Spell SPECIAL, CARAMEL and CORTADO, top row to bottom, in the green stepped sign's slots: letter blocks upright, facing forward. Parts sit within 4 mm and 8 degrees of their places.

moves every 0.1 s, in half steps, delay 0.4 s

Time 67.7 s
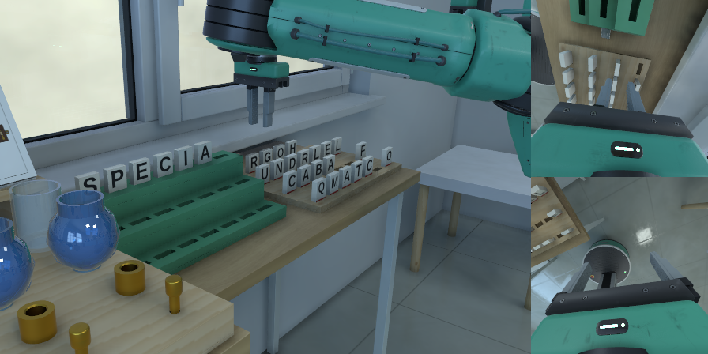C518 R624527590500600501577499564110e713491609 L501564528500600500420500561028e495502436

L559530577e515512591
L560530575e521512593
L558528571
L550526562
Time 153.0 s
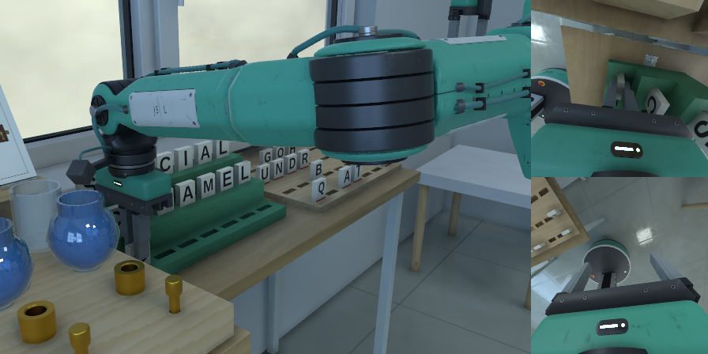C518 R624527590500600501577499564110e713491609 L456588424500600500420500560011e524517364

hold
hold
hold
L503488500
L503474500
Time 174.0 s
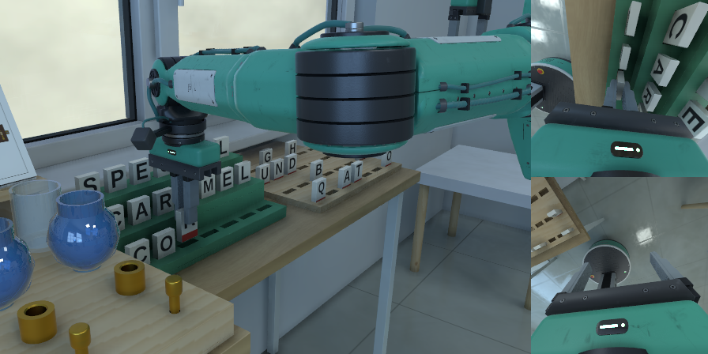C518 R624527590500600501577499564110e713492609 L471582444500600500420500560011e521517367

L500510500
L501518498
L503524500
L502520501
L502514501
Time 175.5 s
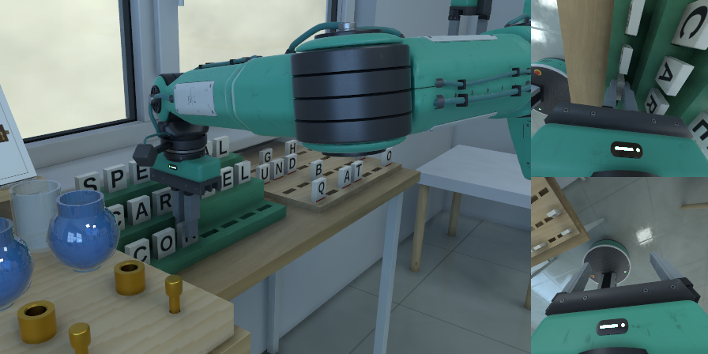C518 R624527590500600500577499564110e713492609 L471588444500600500420500560013e521517367

L503482500
L502464501
L505436504
L513414510e498506499
L529418531
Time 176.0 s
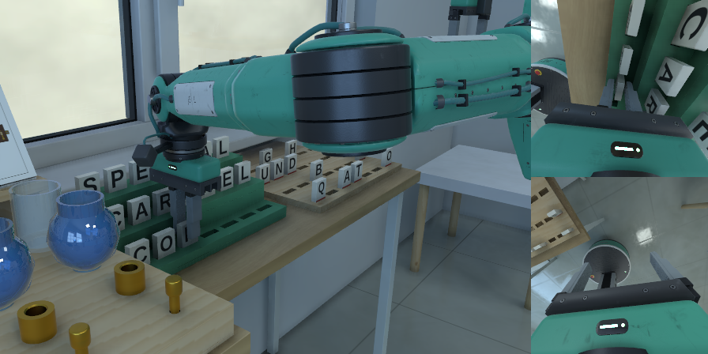C518 R624527590500600500577499564110e713492609 L471587444500600500420500560021e521517367

L546440551500500500507
L561470568
L571494578
L575506582
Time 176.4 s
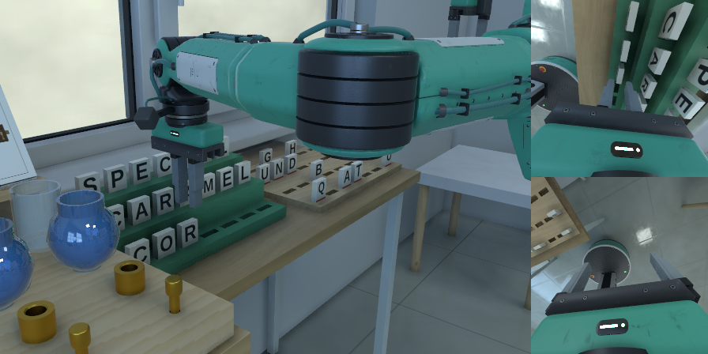C518 R624527590500600501577499564110e713492609 L474571447500600500420500560021e521518367

L577510583
L574510584e454504558
Re497496500 L574510584e454500568
L574510584e453502575
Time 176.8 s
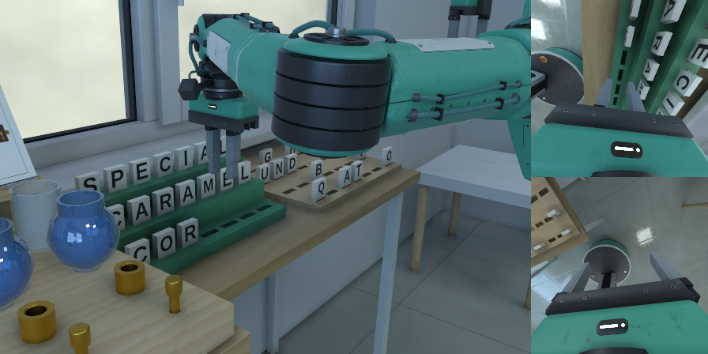C518 R624527590500600501577499564110e713492609 L488569463500600500420500560028e514519375

L574510584e454508584
L575510582e457510591
L575510582e459506600
L575510582e464506607
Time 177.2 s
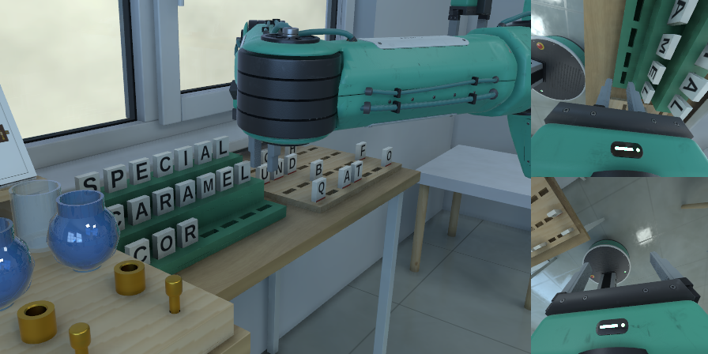C518 R624528590500600500577499564110e713491609 L505571482500600500420500560028e505519389

L575510582
L575510582
L573510582
L574510584
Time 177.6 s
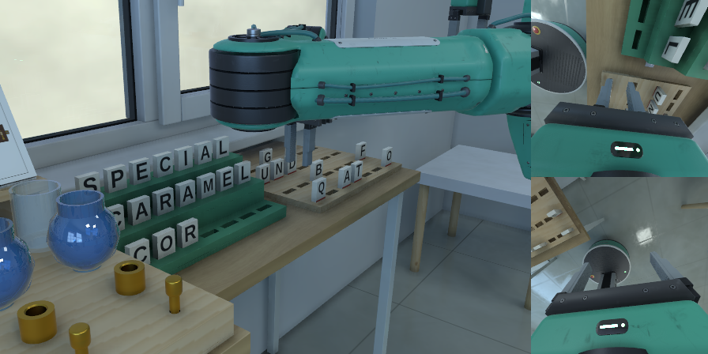C518 R624528590500600501577499564110e713492609 L521574500500600500420500560028e496521411

L574510581
L567510573
L557512563e511504593
L541512545e512504568
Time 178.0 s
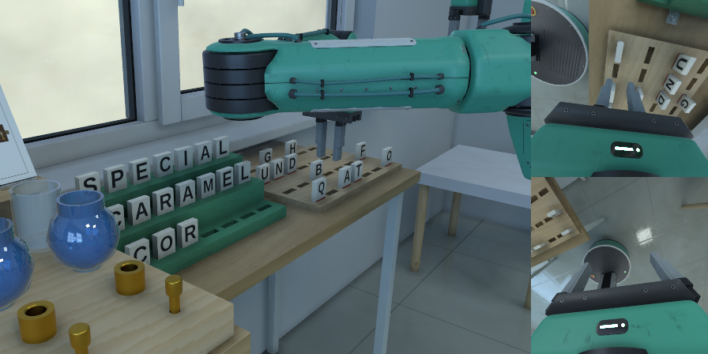C518 R624527590500600501577499564110e713492609 L538577518500600500420500560028e493524437

L524508524
L511504509
hold
hold
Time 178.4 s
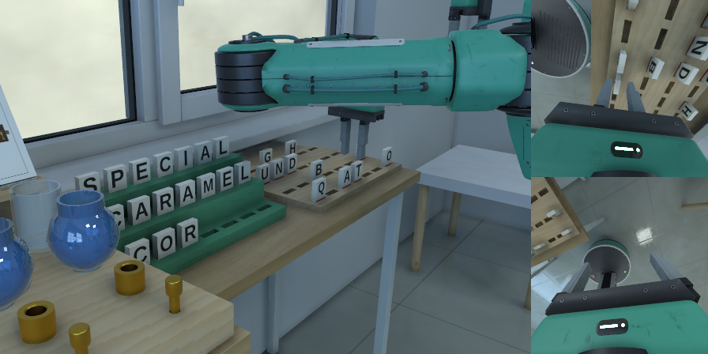C518 R624528591500600500577500564110e713491609 L551580532500600500420500560028e496526458

hold
hold
L500500497
L498500496
hold
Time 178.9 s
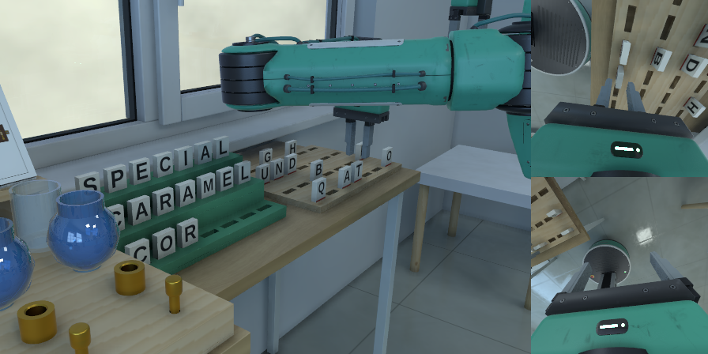C518 R624528590500600500577500564110e713491609 L552580533500600500420500560028e496526460

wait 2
L500522500
L500546500500500500493
L500542500
L501524498
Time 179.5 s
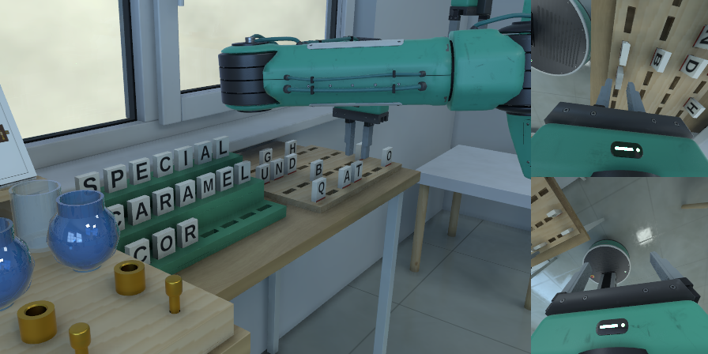C518 R624528590500600500577500564110e713491609 L552581533500600500420500560028e496526459

L501510498
hold
hold
L501498498500500500479
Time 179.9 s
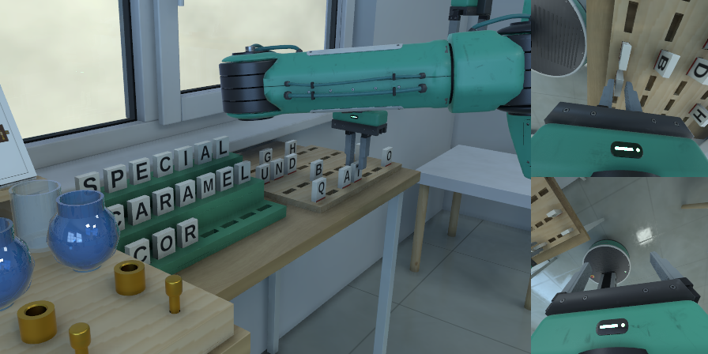C518 R624528590500600500577500564110e713491609 L551588534500600500420500560021e497531459

hold
hold
hold
L500496497
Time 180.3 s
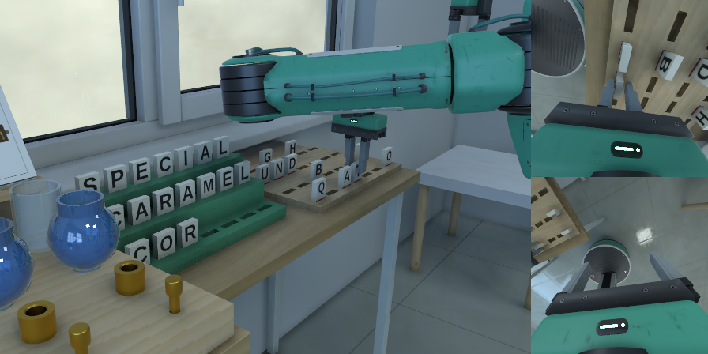C518 R624528590500600500577500564110e713491609 L552589533500600500420500560012e497531459

L500484497
L501468498
L500442497
L498422493
L483418479e495458481
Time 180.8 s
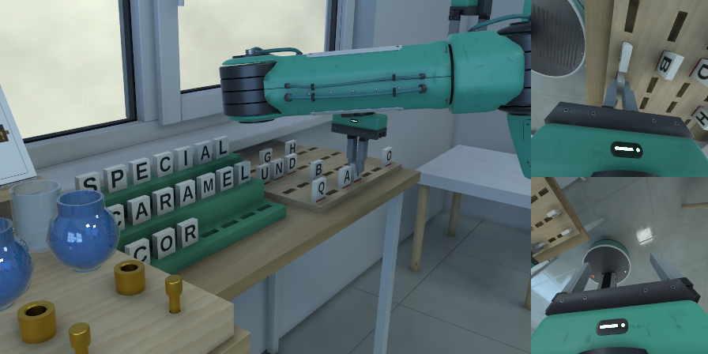C518 R624528590500600500577500564110e713491609 L552589533500600500420500560011e497530459

L468430462e490460454
L452460444
L440488430
L434502422
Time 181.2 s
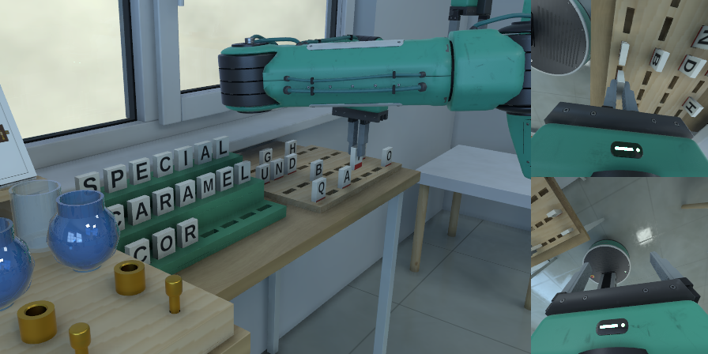C518 R624528590500600500577500564110e713491609 L551575532500600500420500560011e496523457

L432510421
L432512421
L432514421
L434514422
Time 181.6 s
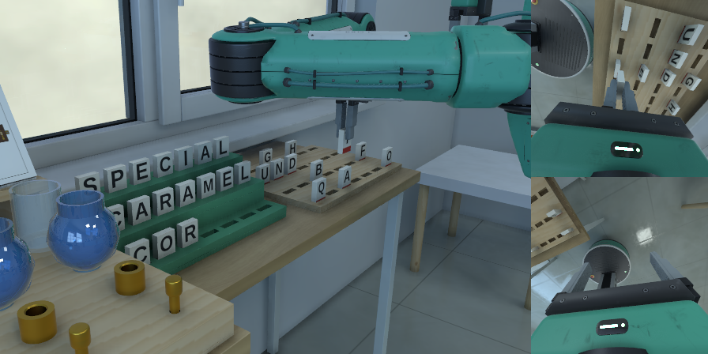C518 R624528590500600500577500564110e713491609 L539568520500600500420500560011e493521436

L434512422
L434512422
L432514421
L434514422
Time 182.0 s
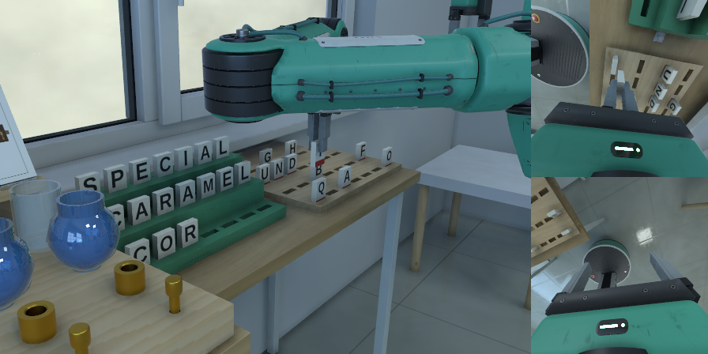C518 R624527590500600500577500564110e713491609 L523571503500600500420500560011e496522412

L433512424
L434512422
L434512422
L434512422
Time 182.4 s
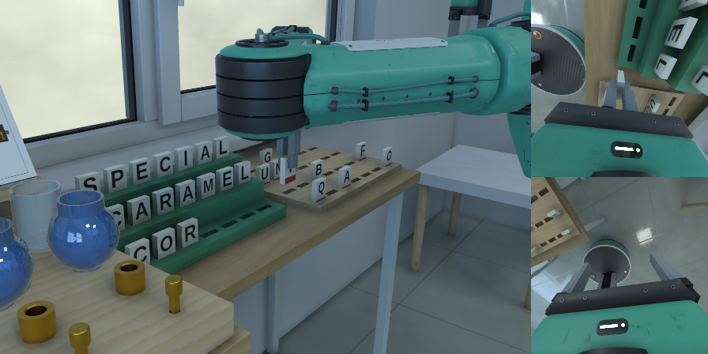C518 R624527590500600500577500564110e713491609 L508574486501600500420500560011e504521391

L434512425
L442512431
L450512443e520498475
L467510461e510502485
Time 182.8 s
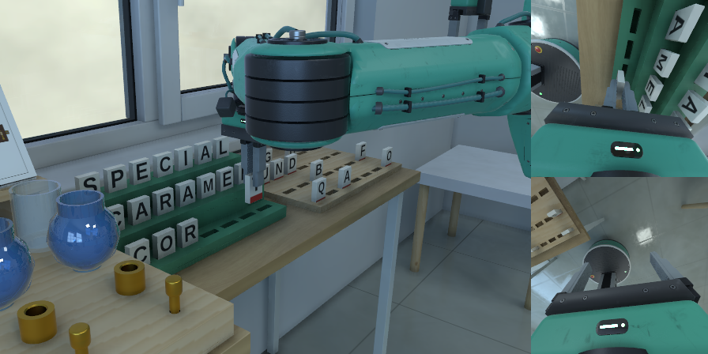C518 R624527590500600500577500564110e713491609 L492578469501600500420500560011e513519377

L483508479e503502492
L495504491e500500497
Le498500499
hold
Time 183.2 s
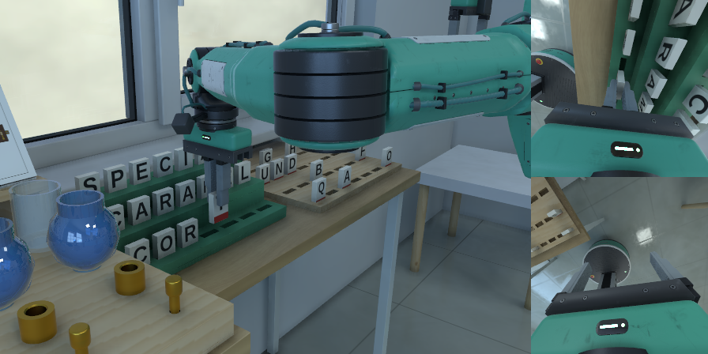C518 R624528590500600500577499564110e713492609 L480581455501600500420500560011e517518371

hold
hold
hold
hold
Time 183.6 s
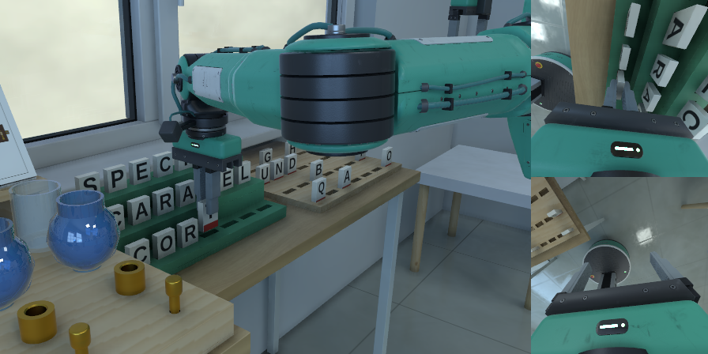C518 R624527590500600501577499564110e713491609 L478582453500600500420500560011e518518370

L503496502
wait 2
L503498500
hold
L503502500
L503506500500502500500
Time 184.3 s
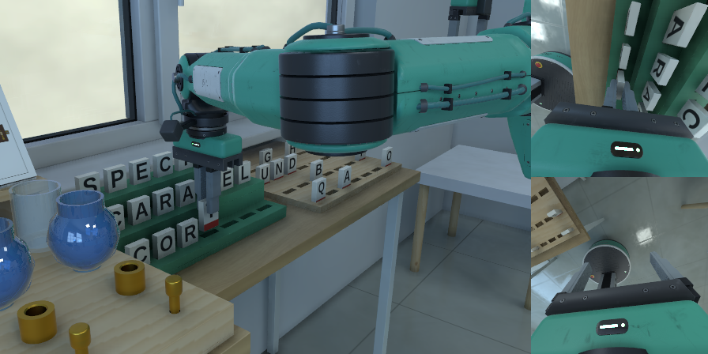C518 R624527590500600500577499564110e713491609 L478582454500600500420500560011e518518371

L502514501
L502522501
L503524500
L503516500
L503508500
hold
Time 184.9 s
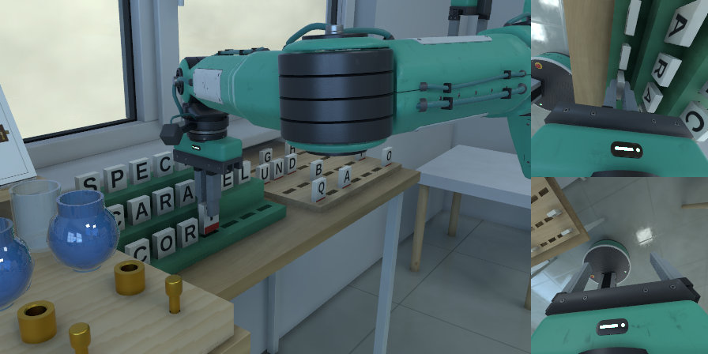C518 R624527590500600500577499564110e713491609 L478585454500600500421500561011e517518371

hold
hold
L503500500500500500510
hold
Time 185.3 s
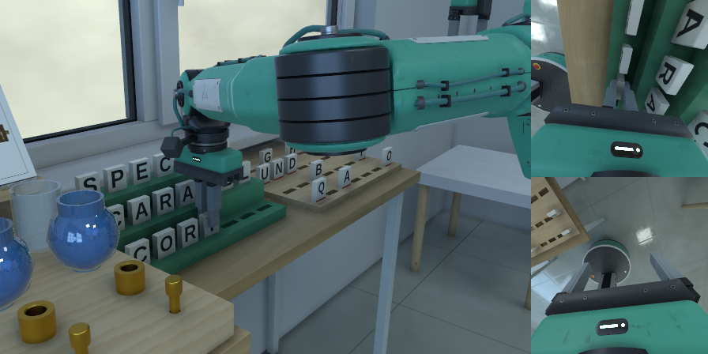C518 R624527590500600500577499564110e713491609 L478588454500600500421500561011e517518371

hold
hold
L500488500
L500474500
L506452502
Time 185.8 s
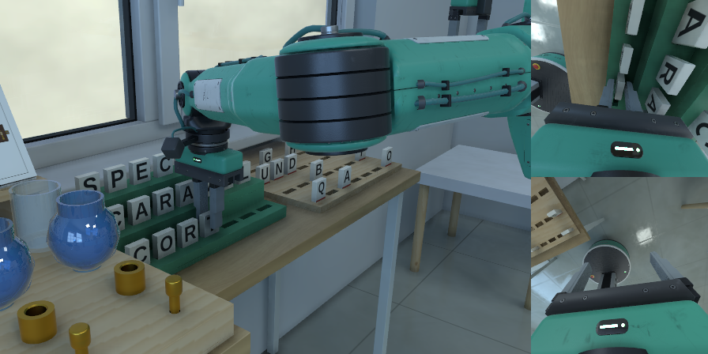C518 R624527590500600500577499564110e713491609 L479588454500600500421500561021e517518371

L512426507
L524420521
L541436542
L557464563500500500507
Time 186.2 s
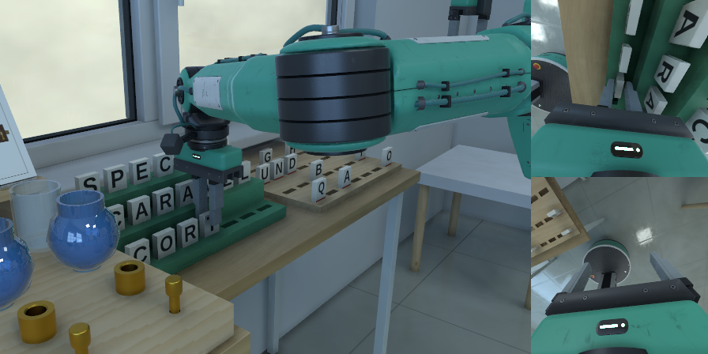C518 R624527590500600500577499564110e713491609 L478585454500600500421500561021e517518371

L569490574
L573506578
L573510578e456508562
L575512579e454506571
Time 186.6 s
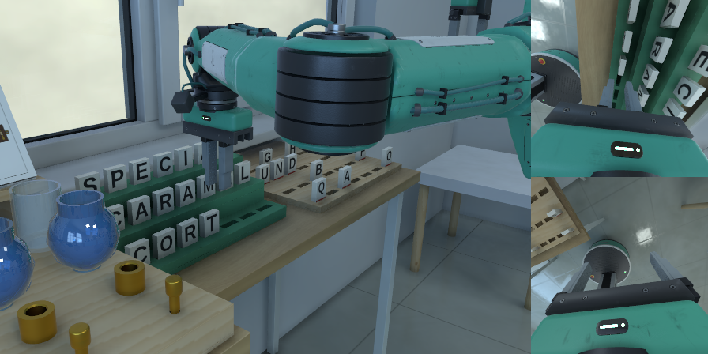C518 R624527590500600501577499564110e713491609 L485570461500600500421500561021e514518375

L577512581e454506581
L575510579e458510586
L575510579e460510593
L575512579
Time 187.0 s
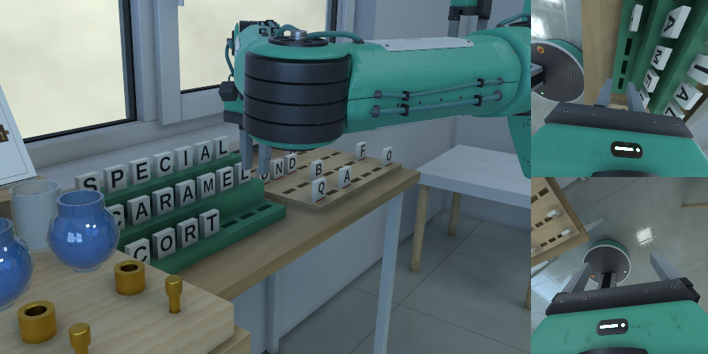C518 R624527590500600500577499564110e713491609 L501572478500600500421500561028e506520388

L575510579
L575510579
L573510578
L570512573e489510608
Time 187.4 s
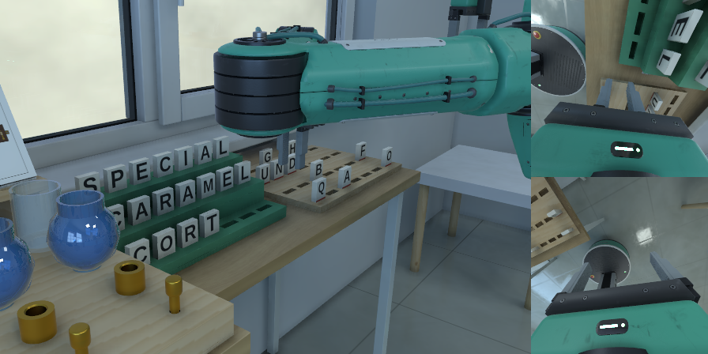C518 R624527590500600501577499564110e713491609 L518575496500600500421500561028e497522408

L563512565e496508602
L550512552e499508578
L531512532e503510551
L516506515
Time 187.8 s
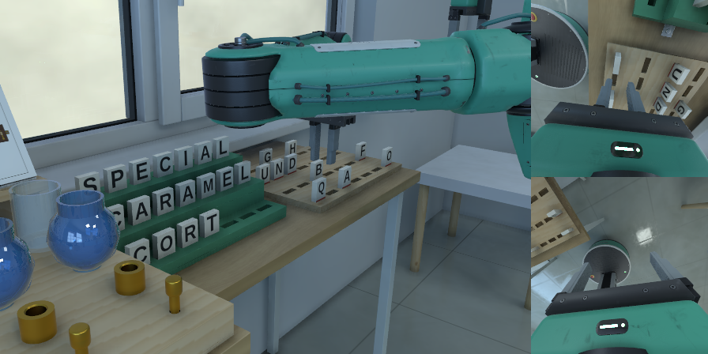C518 R624527590500600500577499564110e713491609 L534577513500600500421500561028e493525433

hold
hold
hold
hold
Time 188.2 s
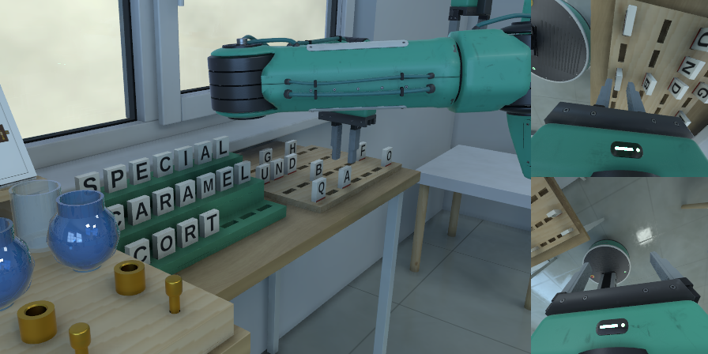C518 R624528590500600500577500564110e713491609 L544580523500600500421500561028e494527445

hold
hold
L500500497
L498500496
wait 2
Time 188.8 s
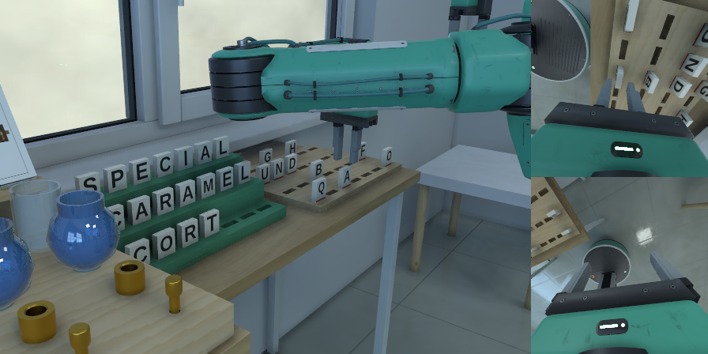C518 R624528590500600500577500564110e713491609 L544580523500600500421500561028e494527445

hold
L502524501
L503546502500498500493
L502540501
L500522500
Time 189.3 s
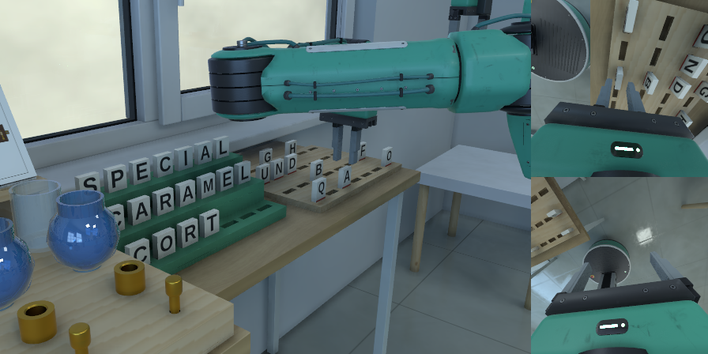C518 R624528590500600500577500564110e713491609 L544581523500600500421500561028e494527445

L501510498
hold
hold
L501498498500500500479
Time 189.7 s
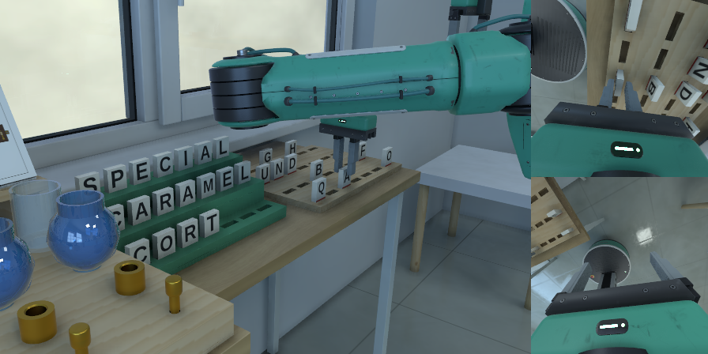C518 R624528590500600500577500564110e713491609 L544588523500600500420500560021e494531445

hold
hold
hold
L498496499
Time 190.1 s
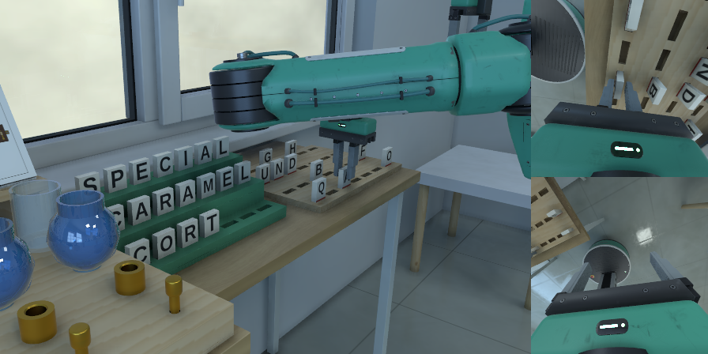C518 R624528590500600500577500564110e713491609 L544589523500600500420500560017e494531445

L498482499
L498466499
L495442493
L488426483
L467436461
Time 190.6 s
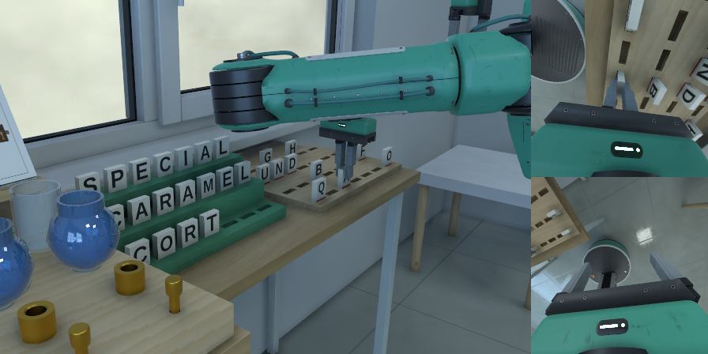C518 R624528590500600500577500564110e713491609 L544589523501600500420501560011e494531445

L447458441e499474418
L433482427e504482394
L428498420
L426506419
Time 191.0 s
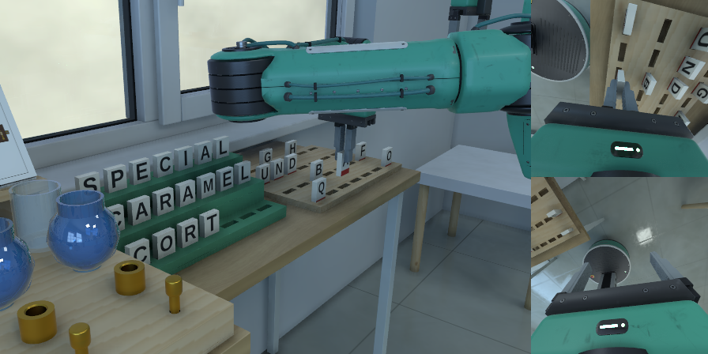C518 R624528590500600500577500564110e713491609 L541576521500600500420500560011e493525439

L426506419
L426506419
L428504420
L426504419
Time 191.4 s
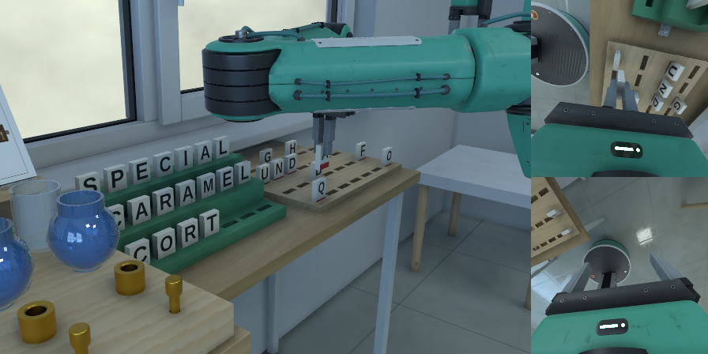C518 R624527590500600500577500564110e713491609 L526573505501600500420500560011e496522415

L428506420
L428506420
L429508422
L436514429
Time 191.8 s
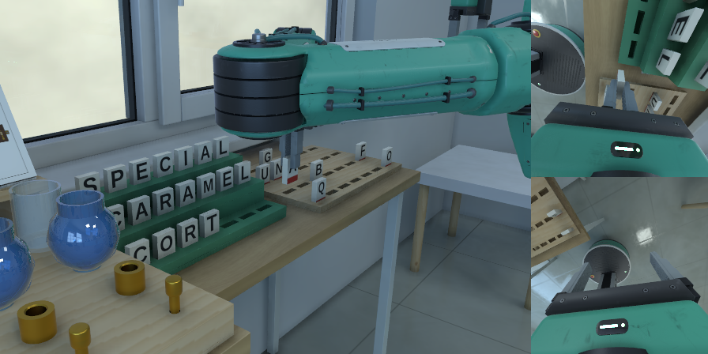C518 R624527590500600500577500564110e713491609 L509574487501600500420500560011e503521393

L446522442
L467524464
L488522483
L498512496
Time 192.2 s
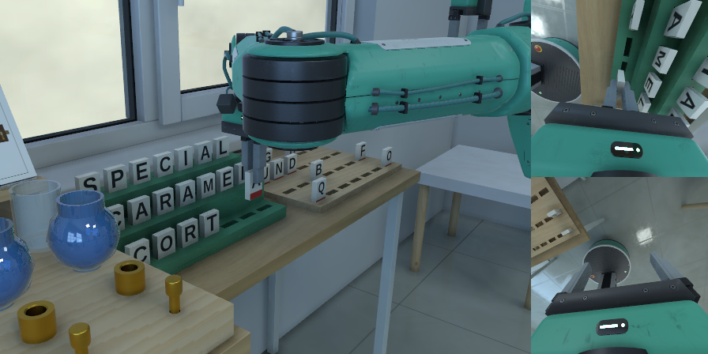C518 R624527590500600500577500564110e713491609 L492577470501600500420500560011e512519378

L501502498
hold
hold
hold
